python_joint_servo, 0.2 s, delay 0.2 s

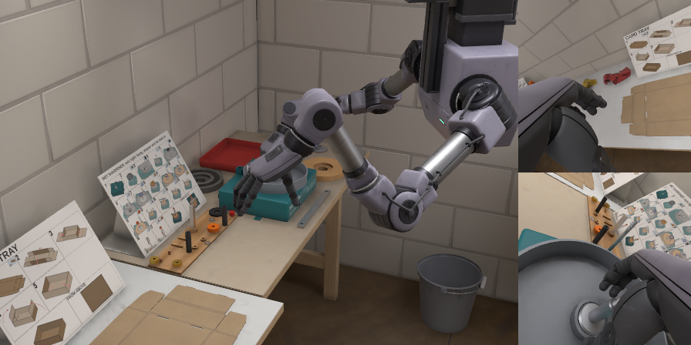R joints 5 51 68 82 -58 -58, 435 -586 119, 0 0 -100, 87 50 0, 63, tips 15 8 124, 24 85 125, 5 86 125, -11 40 66, -27 38 59. L joints 54 27 96 28 -112 3, 593 425 527, 0 0 -100, -100 0 0, 96, tips 15 12 123, 26 -105 124, 5 -106 125, -16 -106 122, -40 -102 103. Torso joints 663. Base. Camera 759 1688 1202, -11 -90 -43, -99 12 -1
right.servo_j([0.088, 0.887, 1.191, 1.437, -1.007, -1.013])
right.gripper.move(0.063)
right.move_thumb(0.015, 0.008, 0.124)
right.move_index(0.024, 0.085, 0.125)
right.move_middle(0.005, 0.086, 0.125)
right.move_ring(-0.011, 0.040, 0.066)
right.move_little(-0.027, 0.038, 0.059)
left.servo_j([0.936, 0.472, 1.683, 0.491, -1.960, 0.055])
left.gripper.move(0.096)
left.move_thumb(0.015, 0.012, 0.123)
left.move_index(0.026, -0.105, 0.124)
left.move_middle(0.005, -0.106, 0.125)
left.move_ring(-0.016, -0.106, 0.122)
left.move_little(-0.040, -0.102, 0.103)
torso.move(0.663)
base.move(0.000, 0.000, 0.000)

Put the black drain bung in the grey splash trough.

right.servo_j([-0.015, 1.009, 1.379, 1.488, -0.968, -0.751])
right.gripper.move(0.062)
right.move_index(0.024, 0.086, 0.126)
right.move_little(-0.027, 0.038, 0.060)
left.servo_j([0.936, 0.471, 1.683, 0.490, -1.960, 0.055])
